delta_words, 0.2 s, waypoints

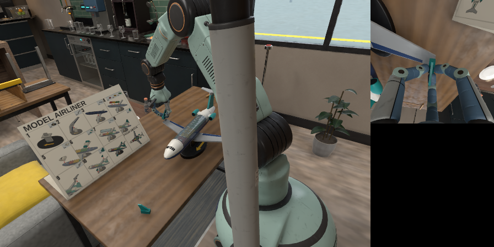R -126 521 903, 9 99 11, -61 -4 79, 10, tips 0 -16 145, 11 6 144, -10 5 144. Base. Camera 631, -3 54 84, 100 5 0

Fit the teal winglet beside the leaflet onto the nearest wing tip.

R right 2 down 6 away 3 tipnear 2 cw 1 close 10t500506497i496495497m503497499 B500500500
